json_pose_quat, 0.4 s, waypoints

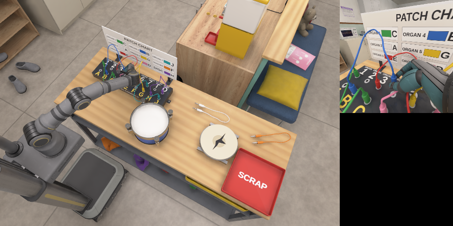R 644 -67 103, -7 70 -71, 100 9 0, 1, tips 12 31 105, 13 51 106, 5 38 53. Base. Camera 12 -745 1259, 39 22 -89, 49 -87 0
{"arm": {"position": [0.644, -0.067, 0.103], "rotation": [0.283, -0.623, -0.683, -0.258], "gripper": 0.001, "thumb": [0.012, 0.031, 0.105], "index": [0.013, 0.051, 0.106], "middle": [0.005, 0.038, 0.053]}, "base": [0.000, 0.000, 0.000]}

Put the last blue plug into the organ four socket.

{"arm": {"position": [0.642, -0.061, 0.092], "gripper": 0.000, "thumb": [0.014, 0.044, 0.100], "index": [0.015, 0.038, 0.101]}}
